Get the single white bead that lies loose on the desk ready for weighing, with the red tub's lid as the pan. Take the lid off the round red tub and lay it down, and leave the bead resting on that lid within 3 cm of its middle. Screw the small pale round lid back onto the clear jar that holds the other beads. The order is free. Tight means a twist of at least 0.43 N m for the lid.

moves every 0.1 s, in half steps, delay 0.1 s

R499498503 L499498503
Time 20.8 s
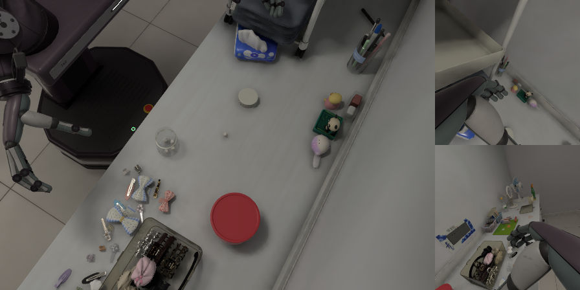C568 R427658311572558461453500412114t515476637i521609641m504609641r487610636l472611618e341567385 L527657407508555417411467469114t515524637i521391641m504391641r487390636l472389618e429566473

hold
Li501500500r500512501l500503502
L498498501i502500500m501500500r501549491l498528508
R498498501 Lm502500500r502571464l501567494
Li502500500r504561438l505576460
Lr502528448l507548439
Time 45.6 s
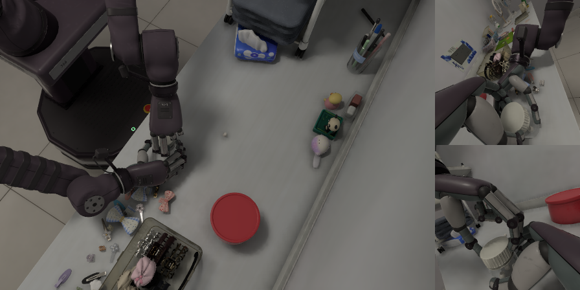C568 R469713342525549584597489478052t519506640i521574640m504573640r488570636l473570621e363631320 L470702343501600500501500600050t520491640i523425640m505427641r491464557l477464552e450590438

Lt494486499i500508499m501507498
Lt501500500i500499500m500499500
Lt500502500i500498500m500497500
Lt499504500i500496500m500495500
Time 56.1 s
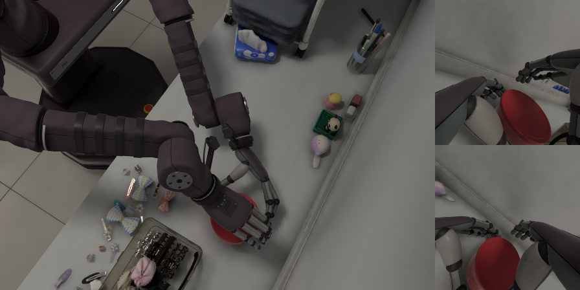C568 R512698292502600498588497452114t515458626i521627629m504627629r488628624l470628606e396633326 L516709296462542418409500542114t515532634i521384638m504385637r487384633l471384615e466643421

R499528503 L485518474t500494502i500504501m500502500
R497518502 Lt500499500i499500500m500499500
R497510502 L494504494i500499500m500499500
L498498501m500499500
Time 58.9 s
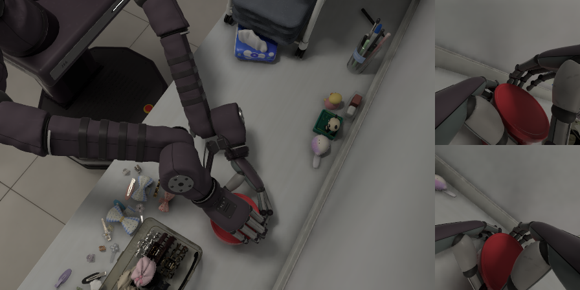C568 R512703292503600498588497452114t515473636i521620634m504619636r488616633l472599621e396637326 L514712292463542417409501541109t515516640i521393641m504393641r487396636l472395620e463652418

Rt500502501l500496500
Rt500503501l500496500
Rt500504501l500496500
Rt500502501l500496500
Rt500499500l500496500
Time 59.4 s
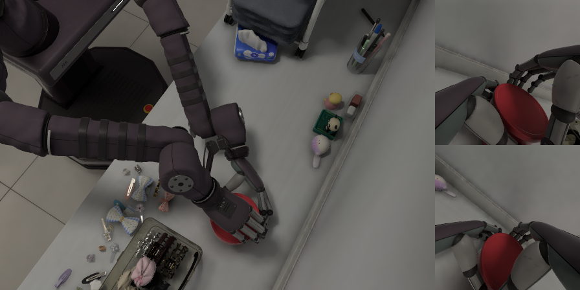C568 R512703292503600498588497452114t515478638i521620634m504620635r488616633l473591621e396637326 L514712292463542417409501541109t515516640i521393641m504393641r487396636l472395620e463652418

Rt500499500l500496500
Rt500501500l500496500
Rt500502501l500496500
Rl500495500 Lt499478504i499519502r501507501
Rt500502501l500495500
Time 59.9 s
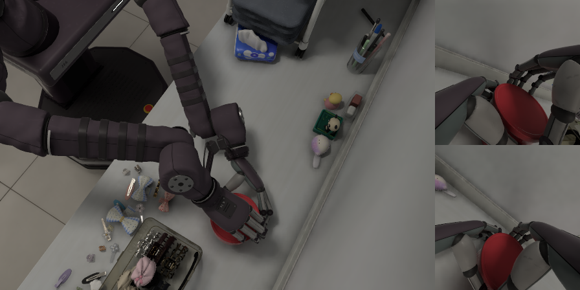C568 R512703292503600498588497452114t515479639i521620634m504620635r487616633l473584621e396637326 L514712292463542417409501541109t515517640i521393641m504393641r487396636l472395620e463652418

Rt500508501l500495500
Rt500507501l500495500
Rl500495500
Rt500505499l500495500
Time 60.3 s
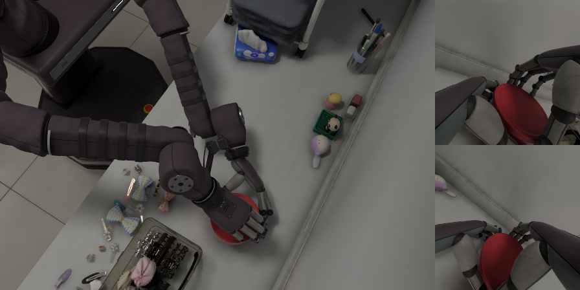C568 R512704292503600498588497452114t515486640i521620634m504619635r488616633l473578621e396637326 L515712292463542417409501541108t515517640i521394641m504393641r487396636l472395620e463652418

Rt500510502i500494502m500496501r500498500l499529499
Rt500520503i500488503m500492501r500496501l499538495
Rt500528503i499484504m500490501r500495501l499532495
Rl500512495
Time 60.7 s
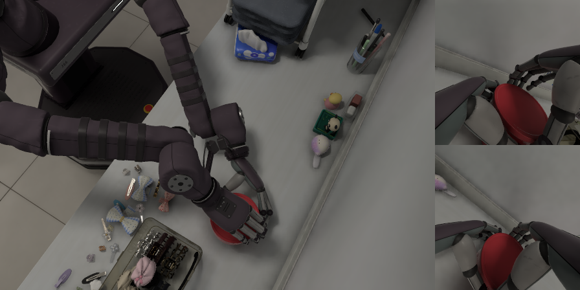C568 R512703292503600498588497452114t515489640i521618635m503618636r487615633l472609619e396637326 L514712292463542417409501541108t515517640i521394641m504393641r487396636l472395620e463652418

Rt500529501i499484504m501489502l500501499
Rr501495501 Lt499479505
hold
hold
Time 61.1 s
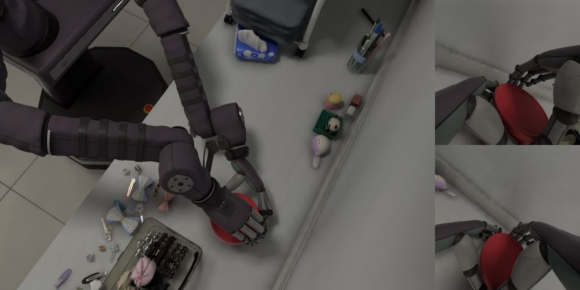C568 R512703292503600498588497452113t516490640i522619635m504618636r487615633l472613617e396637326 L514712292463542417409501541110t515518640i521394641m504393641r487396636l472395620e463652418

R499496503497500495500 Li499518502r500505500
R499492503494500490500
R497490504491500484500
R497488504490500483500t499526501i498482504m501487502 Lt501478505m500510501
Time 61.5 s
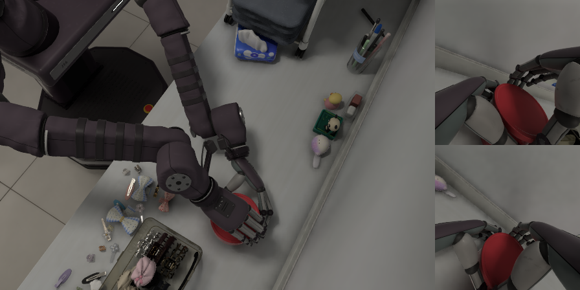C568 R512703292506600496588493453113t516491641i522619635m504619636r487615633l472613616e394636325 L515711292463542417409501542111t513519639i521393641m504393641r487395636l472395620e463652418

R497488504490500483500
R497486504491500484500
R501476502495500491500 Lt505479505r499507501
R503464501499500498500t497526501r502494501 Lt507479505
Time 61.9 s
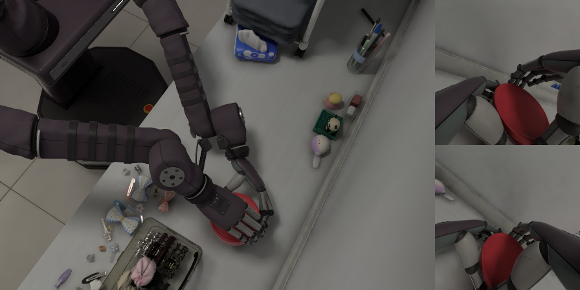C568 R512702292511599494587487453114t517491641i522620635m504619636r487615633l472613616e390636324 L515711291464542417409504541110t512518639i523394641m505393641r488396636l472395620e462652418

R506448499503500510500
R503452498508500518500
R504460503509500516500 Lt498479505r501505500
hold
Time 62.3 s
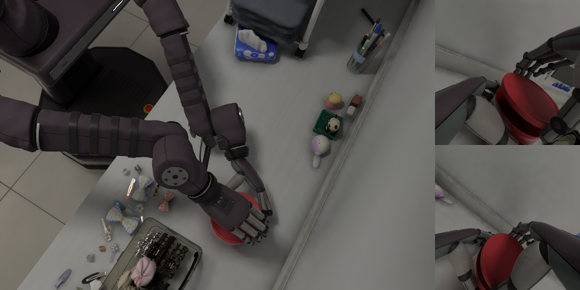C568 R512695291505600496588493452113t516491641i522619635m504619636r487616633l472613616e394632326 L514712292463542417409501541109t518518640i521394641m504394641r487397636l472395620e463652418

hold
Lt497478505
hold
hold
Rt497526501i497483504r503492502 L497486504501500502500
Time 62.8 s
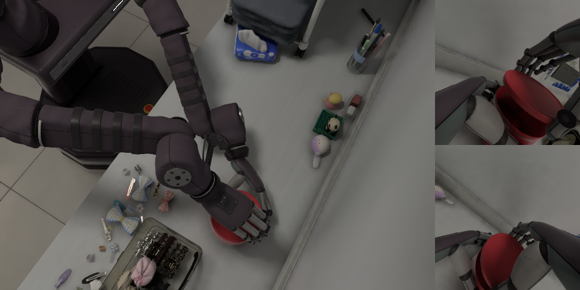C568 R512693292503600498588496452113t516491641i522619635m504619636r487616633l472613616e396630327 L514712292463542417409501541110t516519639i521394641m504394641r487397636l472395620e463652418

L499478510
L514476541t497479505r502505501
L530482577
L544492606
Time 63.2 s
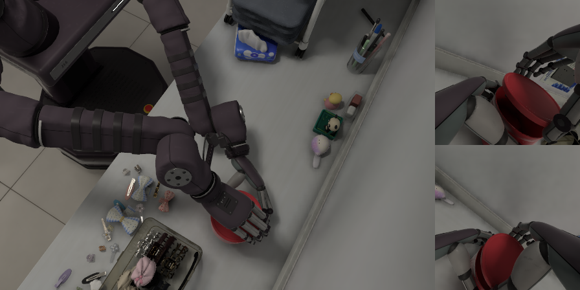C568 R512694292503600498588496452113t515491641i522619635m504619636r487616633l472613616e396630327 L515710293463542417409500541110t516519639i521394641m504394641r487397636l472395620e464648419

L547496616e546430552
L546496619500500500500
R498502501 L545498612
R497528504501500502500 L535506591t500478505m501508500r501505500
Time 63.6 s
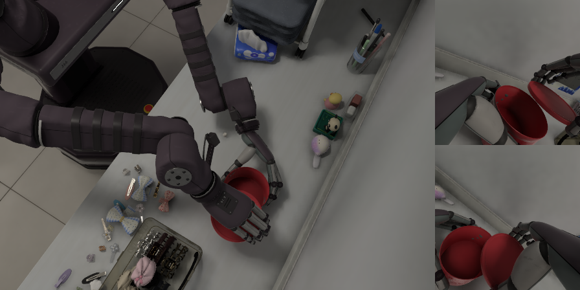C568 R512694292503600498588496452113t515491641i522619635m504619636r487616633l472613616e396630327 L524709314463542417409500540112t514521639i521394641m504394641r487397636l472395620e473632429

R498558505 L523514561
R498580505502500503500e511546496 L510516531
R498584505502500503500e514550497 L502510512
R497576504503500505500e516546500 L500506504
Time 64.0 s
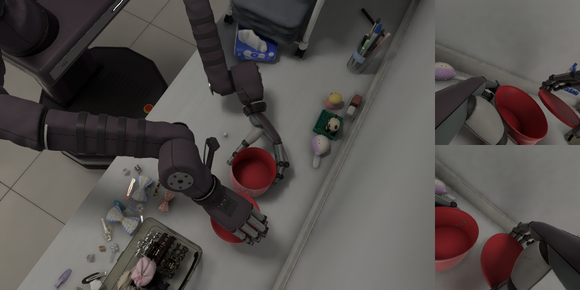C568 R512701292502600499588498452113t515491641i522619635m504619636r487616633l472613616e397634327 L527711323463542417409500541109t515518639i521395641m504394641r487397636l472395620e476631433

R498562505503498505500e522540502
R500548504501498506500 Lt500480505i498518502m500509501r501506501
R499542503501500506500i496483504r504491502
R498536501
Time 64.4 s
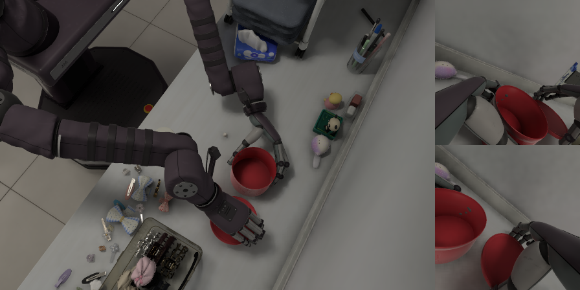C568 R512713293499600501588502453113t515491641i522619635m504619636r487616633l472613616e399641327 L528712323463542417409500541109t515519639i521395641m504394641r487397636l472395620e476632433

R498532501502500503500
R501520502 Lt499478505i498517502m501508500r501504500
R501510502501500502500
R499502503
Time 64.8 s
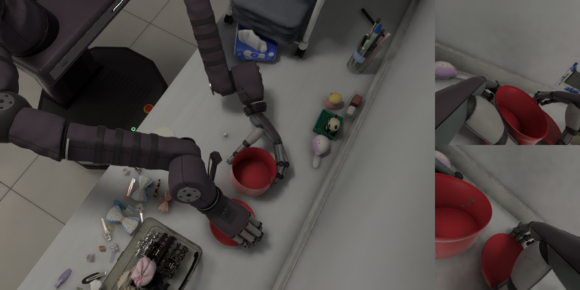C568 R512719292496600502588504453113t515491641i521619635m504619636r488616633l472613616e401644327 L528712323463542417409500541111t515520639i521395641m504394642r487397637l472395620e476632433

hold
hold
Rt497518501i497487503m501490501r503493502 Lt500485504i499513502m500506500
Rt499506501i499496502m500497501r501498501 Lt500495502i500504501m500502500r500501500
Rt500499500i500501499m500501499r500501499l500501500 Lt500501500i500499500m500499500r500499500l500499500
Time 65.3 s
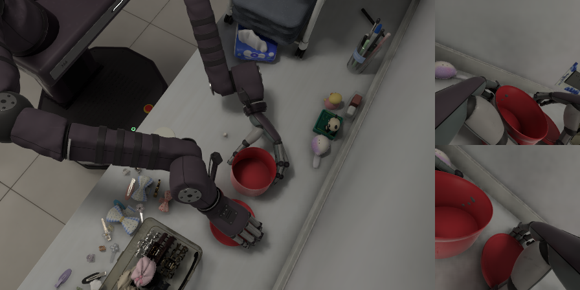C568 R512720293496600502588505453113t515491641i521619635m504619636r488616633l472613616e402644327 L528712323463542417409500541109t515519639i521395642m504394642r487397636l472395620e476632433

Rt500497501i500503498m500503498r500503498l500500501 Lt500502499i500497498m500497499r500497500l500497499
Rt500496500i500505496m500505496r500503497l500501500 Lt500502499i499495497m500495498r500495500l500496499
Rt500480493i499513489m500515488r501513490l499511492 L499498503t500514493i499486491m500482489r500484494l498485491
Rt501471484i499512489m500510490r501509492 Lt500518489i500482489m500485490r501488494
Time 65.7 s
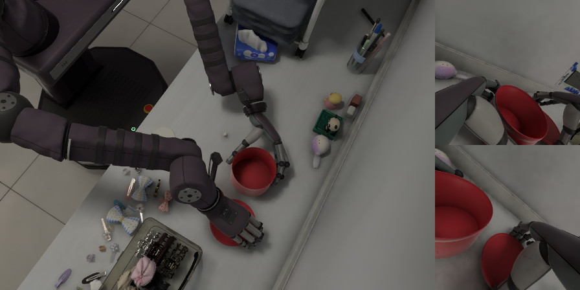C568 R512720292496600502588505453114t515486641i522622633m504623634r487619631l472614617e402644327 L528712323463542417409500541114t515522638i521391640m504391641r487394636l472392619e476632433

Rt501478488i499507494m500503496r500507495l499508494 Lt499514492i500489494m500490494r500486492
Rt499490493i500498502m500494504r500498502l499504496 Lt499505496m500498499l500494496
Rt499495497i500493507m500492506 Lt500500499
Ri500492507r500497502 Lt501500500l500498498
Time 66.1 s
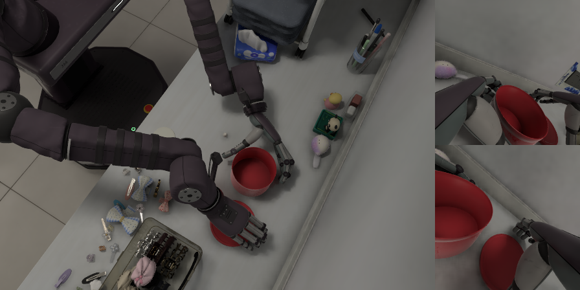C568 R512720293496600502588505453114t516461628i521631625m504629628r488627625l471622611e402644327 L528712323463542417409500541114t514539629i521376632m504376632r487377628l471377610e476632433

hold
hold
Ll500497497
hold
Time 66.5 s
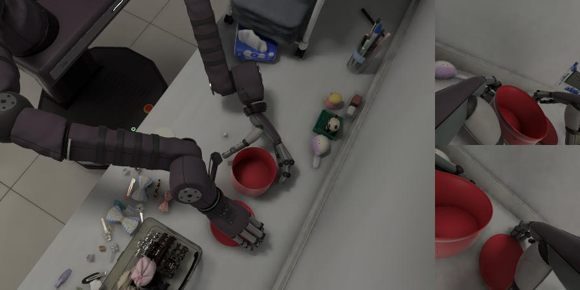C568 R512720293496600502588505453114t515460628i521625631m504624631r488625626l470622611e402644327 L528712323463542417409500541114t515539629i521377632m504376632r487376627l471379611e476632433

hold
R499492503
R499464503
R499434503 L501492506
R499410503e497460504 L507462521
R499400503e500462504 L513424536
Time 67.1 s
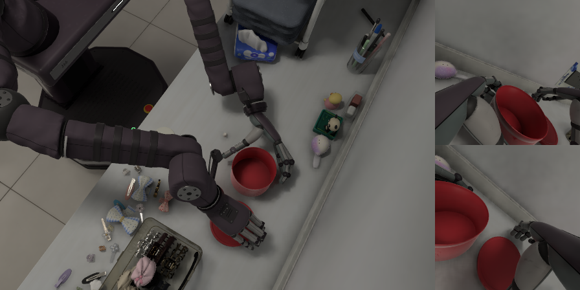C568 R512714292496600502588505453114t515460628i521624631m504624631r488625626l470622611e401641328 L528711324463542417409500541114t515539629i521377632m504376632r487376627l471379611e476631433

R499398503 L514394533
R500404504 L513382523502500499500
R499432503 L525380507506498499500
R499464503 L543386499510494497500e490450524
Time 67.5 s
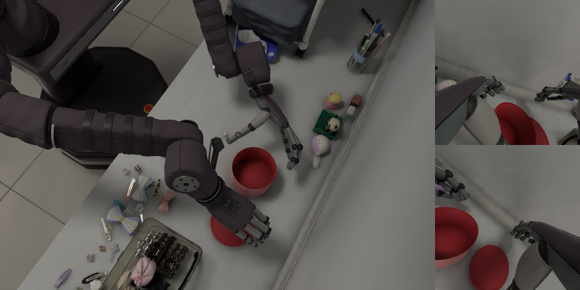C568 R512697293496600502588504453114t515460628i521624631m504624631r488625626l470622611e400634328 L530695328463543417409500540114t515539629i521377632m504376632r487376627l471379612e477620439

L568400494515490494500
L579416490518486492500
R499496503 L563442494
L534470499507492496500
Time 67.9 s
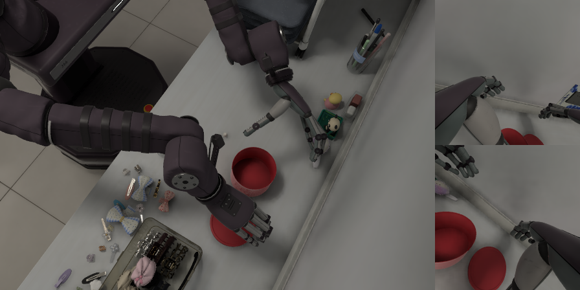C568 R512695293496600502588505453114t515460628i521624631m504624631r488625626l470622611e400632329 L542679327469551420406499535114t515539629i521377632m504376632r487376627l471379612e476613443

L511488503
hold
L499496503500500500500
hold
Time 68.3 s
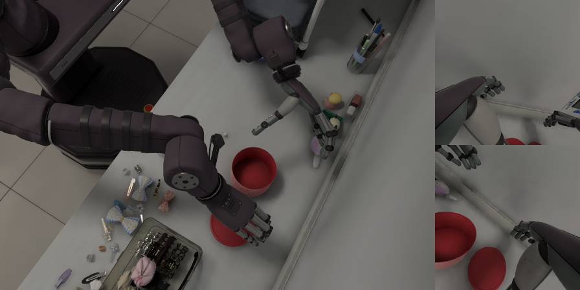C568 R512695293496600502588505453114t515460628i521624631m504624631r488625626l470622611e400631329 L545677327472553420406500533114t515539629i521377632m504376632r487376627l471379612e477614444

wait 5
L497500502
hold
hold
hold
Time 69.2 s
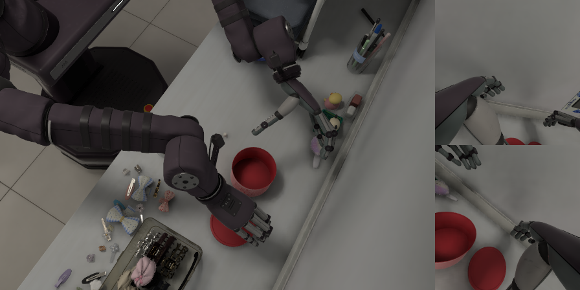C568 R512695293496600502588505453114t515460628i521624631m504624631r488625626l470622611e400631329 L544677326471553420406499533114t515539629i521377632m504376632r487376627l471379612e477614444

hold
Rt499502501i499498501m500492502r500498501
Rt500506505i497493505m500458500r499476505l499494504
Rt501510507i495488508m501424477r501429490l499452512
Rt502512508i495487508m502425456r503416461l504417488
Rt500510505i497491505m504454452r504437445l507420451
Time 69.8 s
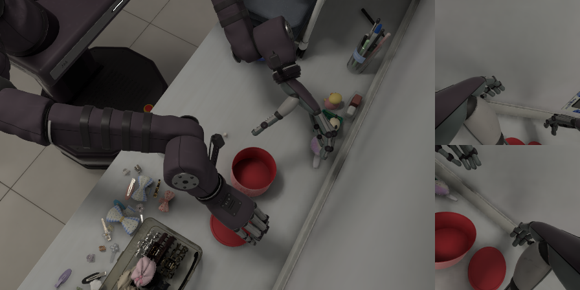C568 R512695293496600502588505453107t516467634i517616637m503564621r488575627l470592624e400631329 L544677326471553420406499533114t515539629i521377632m504376632r487376627l471379612e477614444

Rr502475454l504459441
Rr501494478l503493464
Rm500499496r500499492l502502489
R496496509502500499500t499505502i500494500l501501496
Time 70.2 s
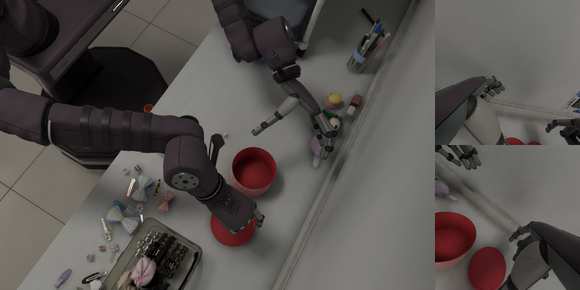C568 R512695293496600502588505453082t516475637i515610641m507535582r491532573l477531566e400631329 L544677326471553420406499533114t515539629i521377632m504376632r487376627l471379612e477614444

R484486541507506496500t499511502i500488500
R472476580511512491500t500511502i500488500e448466486
R462472608515518487500t500513501i500489500e429454485
R459476622518522483500t500512500i500488500e426454487
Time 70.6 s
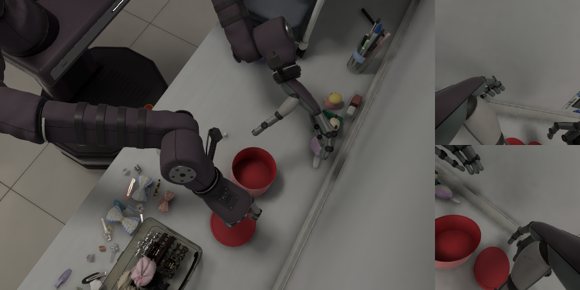C568 R510693298498600505587504450066t515485640i515599641m506535580r491532571l478532563e396628328 L545677326471553420406499533114t515539629i521377632m504376632r487376627l471379612e477614444

R460484621519528480500t500511500i500488500e431460491
R462492616520532479500t500510500i500488500
R466498611521534477500t500512500i500488500
R469504604519536478500t500512500i500488500
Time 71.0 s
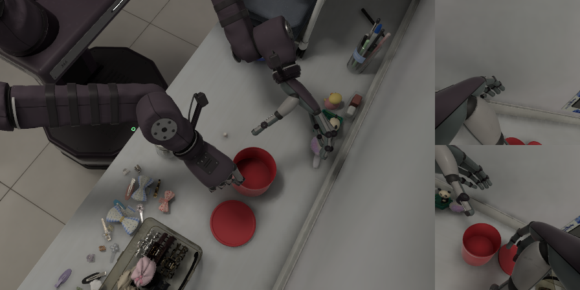C568 R504690318510598514578501438046t515499640i515585641m506535580r491532571l478532563e384621326 L544677326471553420406499533114t515539629i521377632m504376632r487376627l471379612e477614444

R471512599519536478500t500509500i500488500
R474520593519536476500t500506500i500488500e477534483
R475536585519536476500i500489500e483558478
R478554575519534476500t500504500i500494500e493578476
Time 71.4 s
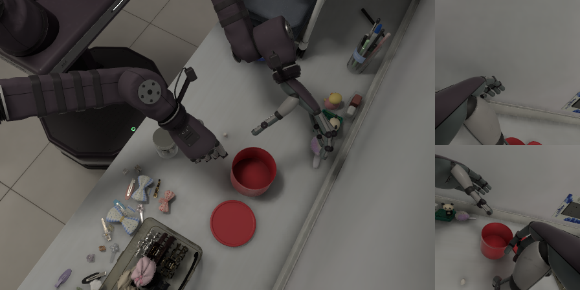C568 R500692335527594520563498423026t515511640i515569641m506535580r491532571l478532563e377621324 L544677326471553420406499533114t515539629i521377632m504376632r487376627l471379612e477614444

R484580553518530479500t500506500i500497500e500604475
R489600529515526482500t500508500e501614477
R494580515509516488500t500501500i500495499r500500499
Rt501507498i501489496m500500497r500500497l500500498
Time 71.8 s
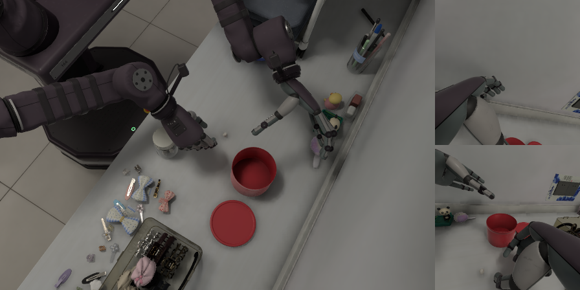C568 R498704345543587523548500412016t515517640i515563641m506535580r491532571l478532563e376636320 L544677326471553420406499533114t515539629i521377632m504376632r487376627l471379612e477614444

Rt500503499i500497499m500501500r500500499l501500500
R499502503t500503500i500504501m500500501l500500501
Rl500500501
Rr500500501
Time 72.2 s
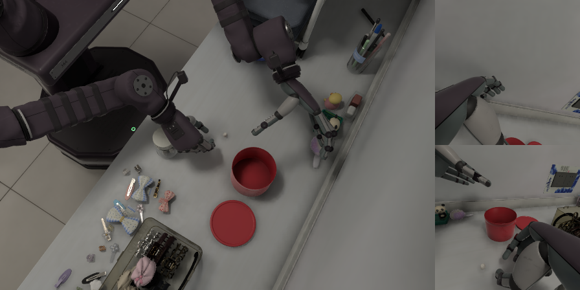C568 R498709346546586523545500411011t515522639i515560640m506535579r491532569l478532563e376643319 L544677326471553420406499533114t515539629i521377632m504376632r487376627l471379612e477614444

hold
R503500505t500502500i500499500
R525512516500502500500t500506499i500495499m500500498r500500499l500500499
R547526531t500501500i500499500m500501500r501500500l500500501
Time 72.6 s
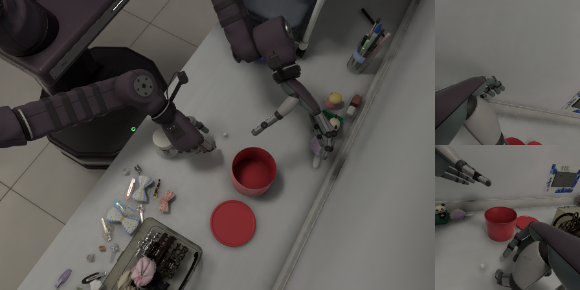C568 R499710346546586523545500410009t515523640i515561640m506535580r491532570l478532562e378643319 L544677326471553420406499533114t515539629i521377632m504376632r487376627l471379612e477614444

R556532535l500500501
R548530533m500500501r500500501l500500501
R533526523
R520522516
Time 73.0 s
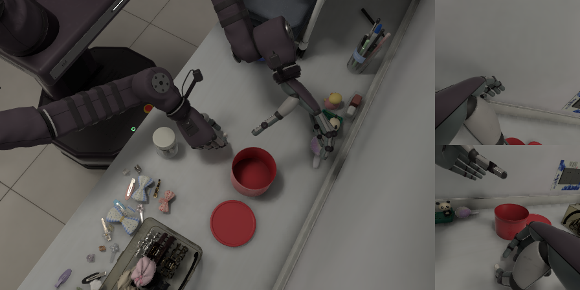C568 R508715351546586523544500410010t515523640i515561641m507535580r491532570l478532563e387649321 L545677326471553420406499533114t515539629i521377632m504376632r487376627l471379612e477614444

R512522509
R506520506
R502516503
hold
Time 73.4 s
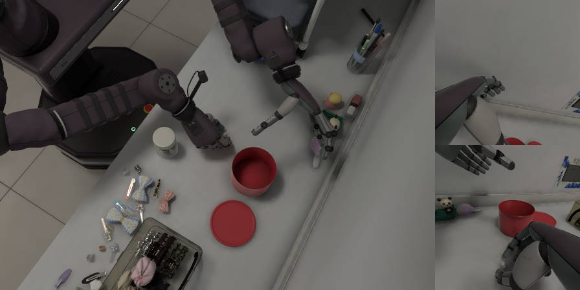C568 R509719352546586523544500410010t515523640i515561641m507535580r491532570l478532563e390651322 L544677326471553420406499533114t515539629i521377632m504376632r487376627l471379612e477614444

hold
R498498501
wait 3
Rt500506500i500495500
hold
Ri500495500
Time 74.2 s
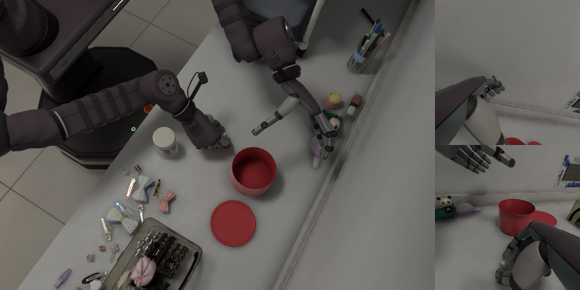C568 R509719352546586523544500410009t515524640i515561641m507535580r491532570l478532563e390652322 L544677326471553420406499533114t515539629i521377632m504376632r487376627l471379612e477614444

Rt500505500i500495500
Ri500495500
Rt499504500i499495500
Rt500502499i500497498r500500499l500500499
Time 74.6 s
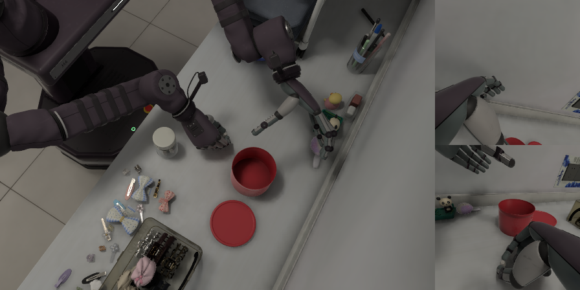C568 R509719352546586523544500410000t516530640i515555641m507535580r491532570l478532563e390652322 L544677326471553420406499533114t515539629i521377632m504376632r487376627l471379612e477614444

Rt500505498i501495497m500500497r500500496l500500497
Rm500500496
Rt500507498i500494498m500500496r500500496l500500497
Rm500500496r500501496l500501497
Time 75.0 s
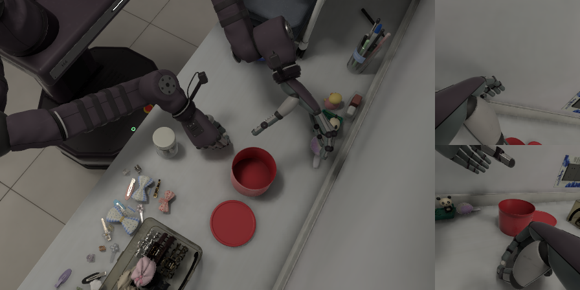C568 R509719352546586523544500410000t515530639i516554640m507535577r491532567l478532561e390652322 L544677326471553420406499533114t515539629i521377632m504376632r487376627l471379612e477614444

Rm500500496l500501497
hold
Rm500501497r500501498l500501498
hold
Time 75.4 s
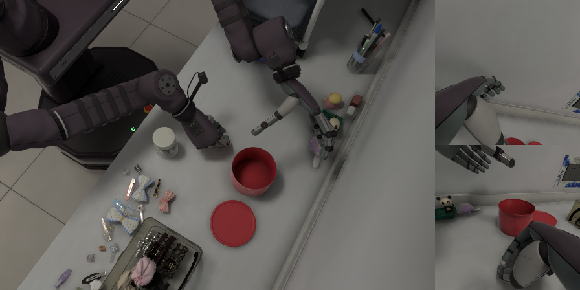C568 R509719352546586523544500410000t515530639i515554640m507536571r491534562l478533556e390652322 L544677326471553420406499533114t515539629i521377632m504376632r487376627l471379612e477614444

hold
R499496503
R499486503
R499472503
R498450501
R498438501
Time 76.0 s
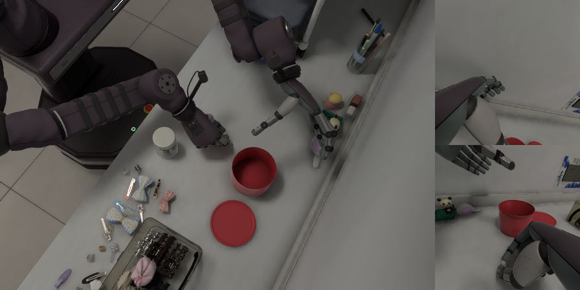C568 R509717352546586523544500410000t515530639i514554640m507536571r491534562l478534556e389649322 L544677326471553420406499533114t515539629i521377632m504376632r487376627l471379612e477614444

R499448503
hold
hold
hold
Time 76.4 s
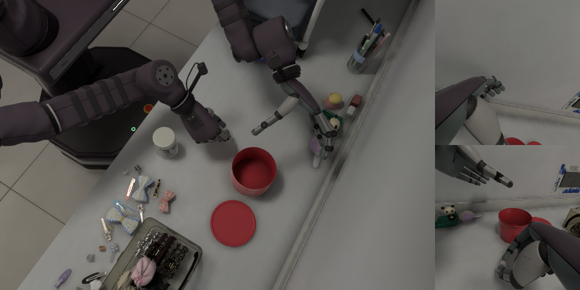C568 R509710352546586523544500410000t515530639i514554640m507536571r491534562l478534556e389645322 L544677326471553420406499533114t515539629i521377632m504376632r487376627l471379612e477614444

hold
R499456482
R501418461500504500500
R504406429500516500500
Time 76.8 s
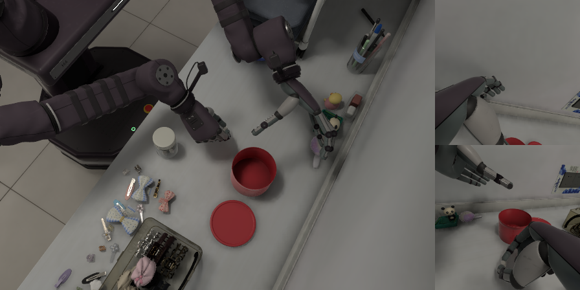C568 R509708352546586523544500410000t515530639i514554640m507536571r491534562l478534556e388644322 L545677326471553420406499533114t515539629i521377632m504376632r487376627l471379612e477614444

R506424409500528500500
R506454396500538500500
R505478391498544501500
R506492389498546501500
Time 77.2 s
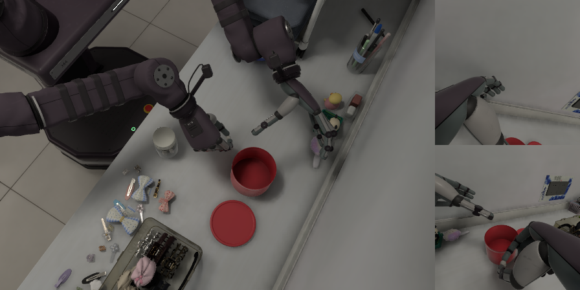C568 R510695337549586517532500405000t515530639i514554640m507536571r491534562l478534556e386635322 L544677326471553420406499533114t515539629i521377632m504376632r487376627l471379612e477614444

R506496389498548501500e529514507
R507496390500548500500
R507498390500550500500
R507500390497550499500
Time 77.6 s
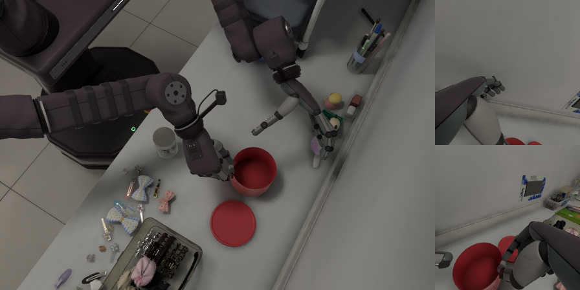C568 R512694315551586501501501400000t515530639i514554640m507536571r491534562l478534556e391636324 L544677326472553420406499533114t515539629i521377632m504376632r487376627l471379612e477614444

R508508392497548499500
R507538407497542499500
R503568425498534501500e547558515
R502584455500522500500
